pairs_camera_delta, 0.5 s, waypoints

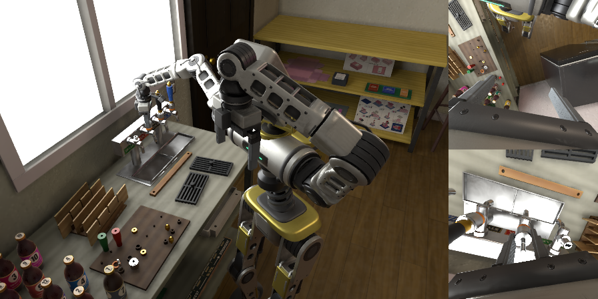R -355 -125 1684, 1 80 60, 5 60 -80, 30. L 26 2 809, 1 81 59, 57 48 -67, 110. Base. Camera 1124, -1 -81 -59

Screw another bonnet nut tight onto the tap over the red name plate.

R: position x=+0 y=+0 z=+0 rotation rx=+0.0 ry=-1.8 rz=-1.3 grip=+12 | L: position x=+0 y=+0 z=+0 | base forward=+0 left=+0 turn_left=+0.0
